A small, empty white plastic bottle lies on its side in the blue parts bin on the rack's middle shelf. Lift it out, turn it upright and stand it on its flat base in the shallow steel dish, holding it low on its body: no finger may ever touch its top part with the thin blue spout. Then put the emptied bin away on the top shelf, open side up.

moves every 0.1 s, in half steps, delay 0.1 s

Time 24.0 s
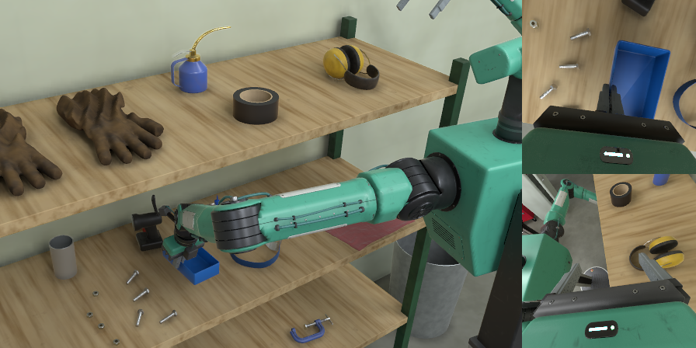C530 R610612677441568456446507584110e713631682 L450774597478594527577499564002e493676508

L502450408504474502500e524410462
L500448402504474500500
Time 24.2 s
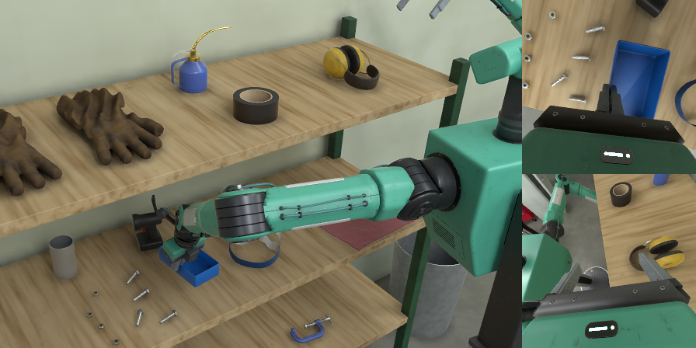C530 R610612676441568456446507584110e714631682 L450770588475593526571499570002e495667505

L500446402504474500500
L498446402502478500500
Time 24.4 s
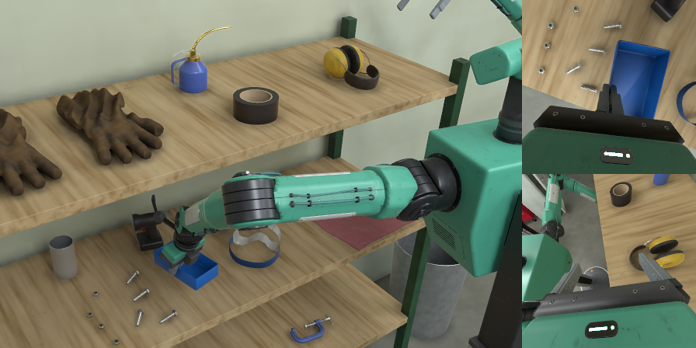C530 R610612676441568456446507584110e713631682 L450764577473593525564498577002e498656500

L496446404502480500500
L494446404502482500500
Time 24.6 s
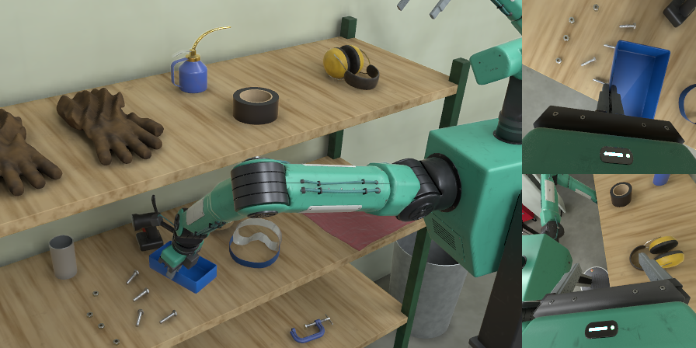C530 R610612676441568456446507584110e713631682 L449759567471593523557497582002e502646497

L496444404502486500500
L494442406502490500500
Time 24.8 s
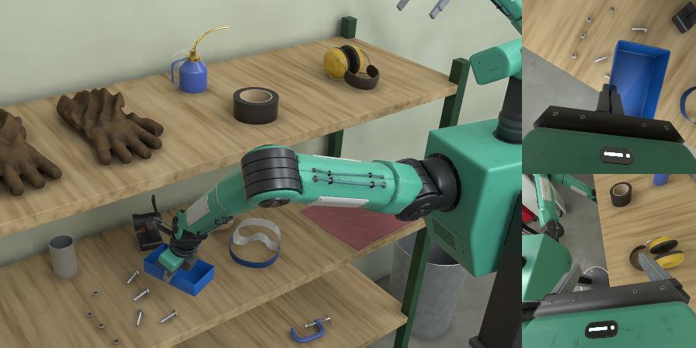C530 R610612676441568456446507584110e713631682 L449754557469593522552497586002e507638494

L490440408502494500500e553470449
L488436409e558488436
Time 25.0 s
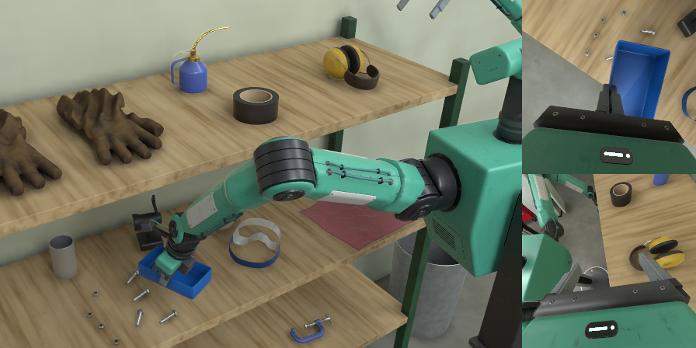C530 R610612676441568456446507584110e713631682 L448748547469592522549496587002e513632491

L488434411502502500500e560500434
L487432417502510498500e560512432
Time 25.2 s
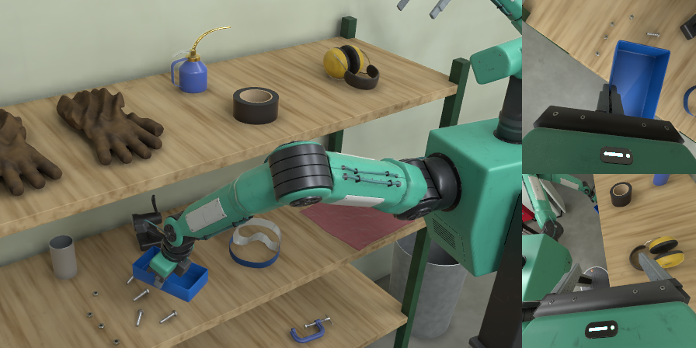C530 R610612676441568456446507584110e713631682 L446741537469592522549495587002e519630483

L485426421500516498500e556522436
L485420429500522500500e550528443
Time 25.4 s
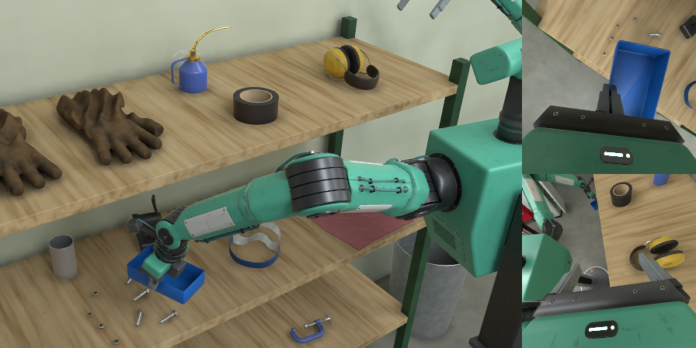C530 R610611676441568456446507584110e713631682 L444734529471592524553494585002e526631476

L488414437500528500500
L491408446502534500500
